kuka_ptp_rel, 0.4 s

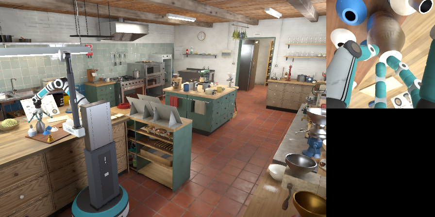R joints -22 39 84 -9 48 40, 681 215 178, 20 -5 -98, 95 -23 20, 20, tips 0 -18 147, 111 -36 131, 11 14 147, -10 14 147, -113 -36 129. Torso joints 795. Base. Camera -1758 1084 975, 59 -75 -30, -78 -62 0

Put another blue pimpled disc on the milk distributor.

PTP_REL {A1 7.73, A2 -4.89, A3 9.43, A4 2.86, A5 -3.41, A6 -9.82}
GRIP(19.5)
